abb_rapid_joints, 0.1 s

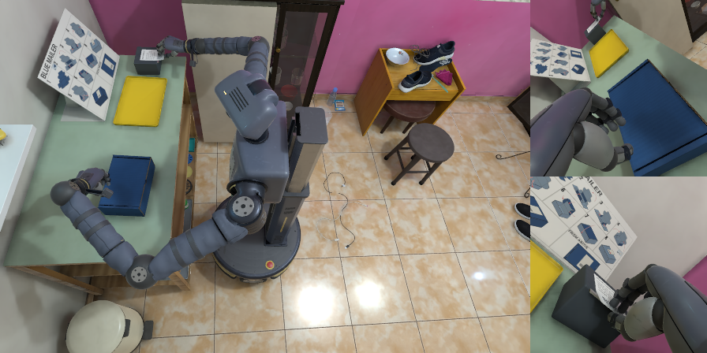R joints 127 102 -147 76 29 17 45, 499 -693 82, 64 -18 -75, 76 4 65, 5, tips 15 38 123, 21 58 125, 4 58 125, -13 52 122, -27 55 110. L joints 77 32 -65 81 103 -77 -46, 569 81 159, 3 -3 -100, 2 100 -3, 26, tips 15 -26 125, 21 -67 125, 4 -67 125, -12 -67 121, -28 -70 109. Torso joints 604. Base. Camera 88 562 1184, -8 -47 -88, -100 1 8
T_ROB_R: MoveAbsJ [126.7,101.8,-146.6,75.7,28.6,17.4,45.4], vmax, fine, tool0;
T_ROB_R: g_MoveTo 5.0;
T_ROB_R: Set_thumb [14.9,38.1,123.5];
T_ROB_R: Set_index [21.0,58.3,125.3];
T_ROB_R: Set_middle [3.8,57.7,125.2];
T_ROB_R: Set_ring [-12.7,52.5,121.9];
T_ROB_R: Set_little [-27.4,54.7,109.6];
T_ROB_L: MoveAbsJ [77.5,32.4,-65.1,81.1,103.0,-77.4,-46.3], vmax, fine, tool0;
T_ROB_L: g_MoveTo 26.3;
T_ROB_L: Set_thumb [15.0,-25.9,124.7];
T_ROB_L: Set_index [20.8,-67.3,125.1];
T_ROB_L: Set_middle [4.2,-67.2,125.0];
T_ROB_L: Set_ring [-12.1,-67.5,121.3];
T_ROB_L: Set_little [-27.7,-70.2,109.0];
Set_torso [604.0];
Set_base [0.0,0.0,0.0];

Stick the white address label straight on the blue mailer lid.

T_ROB_R: MoveAbsJ [125.9,101.7,-145.9,75.7,28.3,17.2,45.9], vmax, fine, tool0;
T_ROB_R: g_MoveTo 0.0;
T_ROB_R: Set_thumb [15.9,42.7,122.0];
T_ROB_R: Set_index [20.9,55.1,124.6];
T_ROB_R: Set_middle [3.9,54.9,124.0];
T_ROB_R: Set_ring [-12.6,51.8,121.8];
T_ROB_R: Set_little [-27.4,54.8,109.5];
T_ROB_L: MoveAbsJ [77.5,32.4,-65.1,81.0,103.0,-77.4,-46.3], vmax, fine, tool0;
T_ROB_L: g_MoveTo 25.9;
T_ROB_L: Set_thumb [15.0,-26.8,123.9];
T_ROB_L: Set_index [20.8,-67.5,125.2];
T_ROB_L: Set_middle [4.2,-67.1,125.0];
T_ROB_L: Set_ring [-12.1,-67.4,121.4];
T_ROB_L: Set_little [-28.0,-70.9,109.0];
